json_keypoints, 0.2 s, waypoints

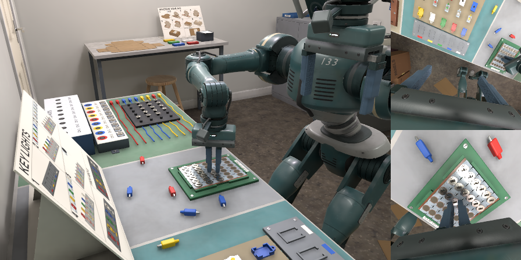R 489 11 29, 1 0 -100, 76 -65 1, 11. L 454 322 308, 0 0 -100, 0 -100 0, 110. Base. Camera 949 663 501, -48 -77 -41, -84 54 -3
{"right": {"points": [487.5, 11.2, 148.8, 477.4, 21.1, 28.7, 500.9, 0.8, 29.0]}, "left": {"points": [453.7, 322.2, 428.0, 454.0, 257.2, 308.0, 454.0, 387.2, 308.1]}, "base": [0.0, 0.0, 0.000]}

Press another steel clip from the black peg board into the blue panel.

{"right": {"points": [488.4, 10.7, 151.3, 477.2, 20.1, 31.2, 500.9, -0.3, 31.5]}, "left": {"points": [455.9, 322.6, 427.1, 455.9, 257.6, 307.2, 456.0, 387.6, 307.1]}, "base": [-0.1, 0.1, 0.000]}
